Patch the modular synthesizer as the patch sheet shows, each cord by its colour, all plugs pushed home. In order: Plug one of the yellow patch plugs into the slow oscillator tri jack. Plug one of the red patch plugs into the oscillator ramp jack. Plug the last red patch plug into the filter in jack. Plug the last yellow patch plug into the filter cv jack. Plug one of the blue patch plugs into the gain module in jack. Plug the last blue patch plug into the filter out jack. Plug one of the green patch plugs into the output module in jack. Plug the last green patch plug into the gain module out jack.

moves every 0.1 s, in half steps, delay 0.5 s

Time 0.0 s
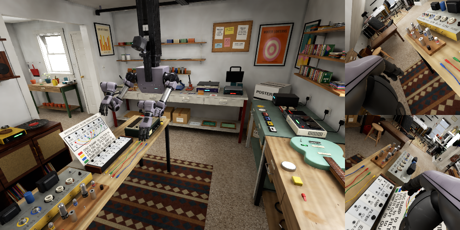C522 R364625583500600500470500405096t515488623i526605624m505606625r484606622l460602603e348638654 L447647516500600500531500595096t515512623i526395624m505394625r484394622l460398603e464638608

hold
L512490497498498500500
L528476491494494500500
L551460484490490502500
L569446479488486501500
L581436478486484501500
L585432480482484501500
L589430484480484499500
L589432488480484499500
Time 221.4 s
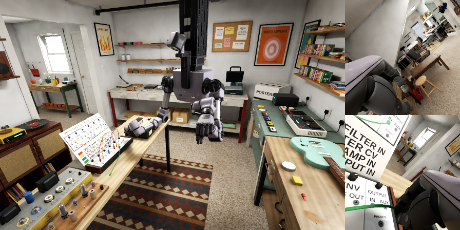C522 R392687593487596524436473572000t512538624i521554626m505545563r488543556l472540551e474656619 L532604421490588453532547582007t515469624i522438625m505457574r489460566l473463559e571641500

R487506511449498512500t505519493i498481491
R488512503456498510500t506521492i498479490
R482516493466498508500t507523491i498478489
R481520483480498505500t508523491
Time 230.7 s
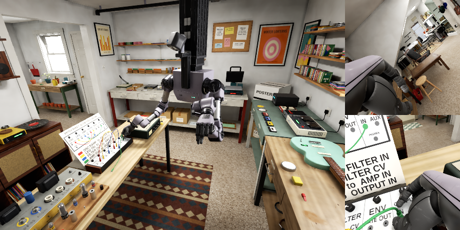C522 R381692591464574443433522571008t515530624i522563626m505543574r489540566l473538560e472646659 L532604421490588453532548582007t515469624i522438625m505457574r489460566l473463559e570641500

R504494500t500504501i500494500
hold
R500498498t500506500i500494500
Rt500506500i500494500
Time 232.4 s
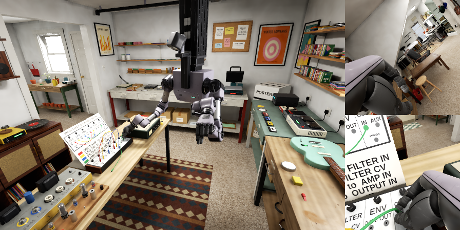C522 R381692591464574443433522571000t514538625i521552626m505544570r489540562l473538556e472646659 L531604421490588453532548582007t515469624i522438625m505457574r489460566l473463559e570641500

R504514504m500500497r500501498l500501498
R504518504
hold
Rm500501499r500501499l500501499
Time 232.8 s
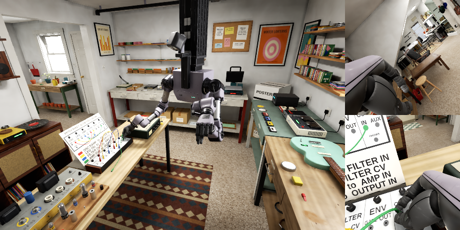C522 R381692591464574443433522571000t514537625i521552626m505544567r488541558l473538554e472646660 L531604421490588453532548582007t515469624i522438625m505457574r489460566l473463559e570641500

hold
hold
hold
hold
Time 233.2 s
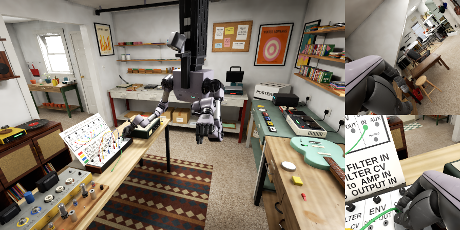C522 R381692591464573442432522570000t515537625i521552626m505544563r488542556l473539552e473646660 L531604421490588453532548582007t515469624i522438625m505457574r489460566l473463559e570641500

hold
hold
hold
hold
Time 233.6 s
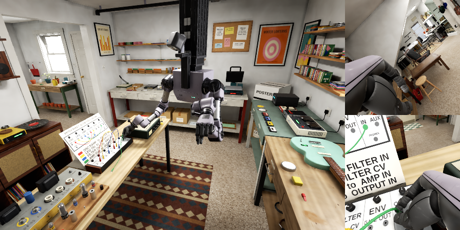C522 R381692591464573442432522570000t515537625i521552626m505545562r488543555l472540551e473646660 L531604421490588453532548582007t515469624i522438625m505457574r489460566l473463559e570641500

hold
hold
hold
hold
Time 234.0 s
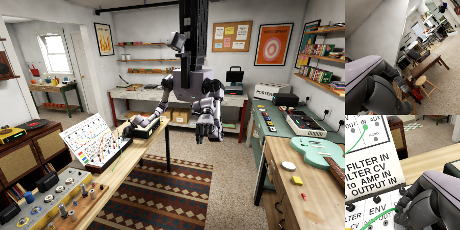C522 R381692591464573442432522570000t515537625i521552626m505545562r488543555l472540551e473646660 L531604421490588453532548582007t515469624i522438625m505457574r489460566l473463559e570641500

hold
hold
hold
R506516504
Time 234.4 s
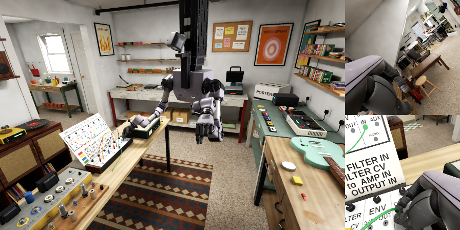C522 R381692591464573442432522570000t515537625i521552626m505545562r488543555l472540551e473646660 L531604421490588453532548582007t515469624i522438625m505457574r489460566l473463559e570641500

hold
R508518504
R508520504
R508520504
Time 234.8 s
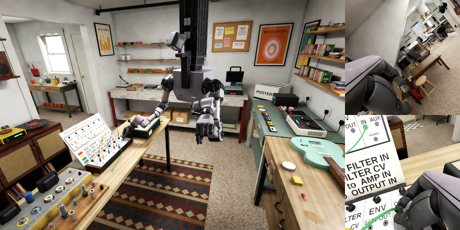C522 R381692591464573442432522570000t515537625i521552626m505545562r488543555l472540551e473646660 L531604421490588453532548582007t515469624i522438625m505457574r489460566l473463559e570641500

R508518502
R506516502
hold
hold
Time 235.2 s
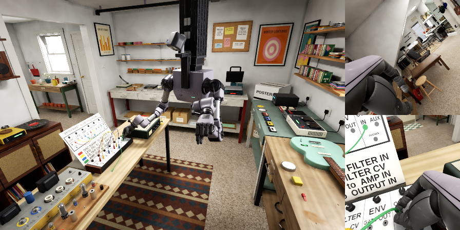C522 R382693591463573442432522570000t515537625i521552626m505545562r488543555l472540551e473646660 L531604421490588453532548582007t515469624i522438625m505457574r489460566l473463559e570641500

R504508502t501513496i499488495m500500501r500500501l500500501
R500502500t501506498i500497498m500499505r500498505l500499504
R500502500t501497499i501507499m500499509r500497507l500499504
Rt501494500i501510500m500501508r500499506l500499505
